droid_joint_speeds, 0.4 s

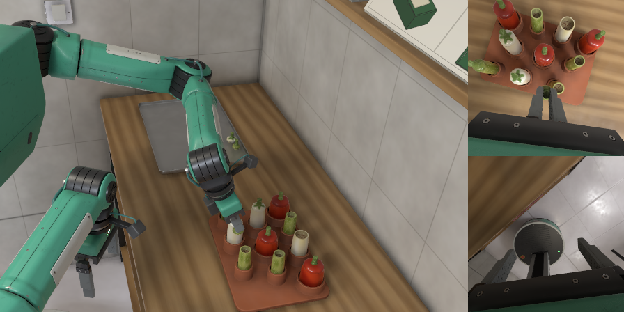R joints 71 45 -80 134 -102 97 -93, 396 -151 1040, 0 0 -100, 0 -100 0, 110. L joints 74 24 -85 96 -125 95 104, 632 86 1004, 31 20 -93, 54 -84 0, 11. Torso joints 742. Base. Camera 767 -844 1854, -13 81 -57, 98 19 5

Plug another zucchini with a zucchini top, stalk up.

[0.00, 0.00, 0.00, 0.00, 0.00, 0.00, 0.00, 0.00, -0.03, -0.17, -0.03, -0.30, -0.05, -0.10, -0.08, 0.93, 0.000, 0.000, 0.000, 0.000]
